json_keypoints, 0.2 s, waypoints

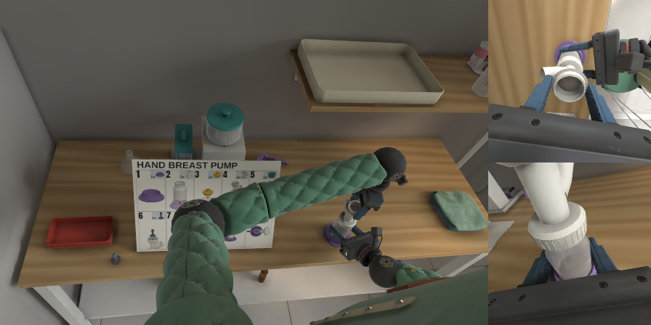R 464 -378 47, 93 -1 -38, -1 -100 0, 56. L 460 -377 180, 1 1 -100, -90 43 0, 54. Base. Camera 117 240 1014, 55 -33 -77, -37 -92 12
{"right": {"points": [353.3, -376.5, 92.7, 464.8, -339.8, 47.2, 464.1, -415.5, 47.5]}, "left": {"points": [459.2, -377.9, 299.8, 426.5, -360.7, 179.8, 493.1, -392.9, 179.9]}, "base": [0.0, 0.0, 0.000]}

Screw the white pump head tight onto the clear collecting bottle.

{"right": {"points": [353.2, -376.4, 92.5, 464.7, -344.8, 47.3, 464.0, -410.6, 47.5]}, "left": {"points": [459.4, -377.2, 293.3, 431.0, -362.3, 173.3, 489.1, -390.4, 173.4]}, "base": [0.0, -0.2, 0.000]}
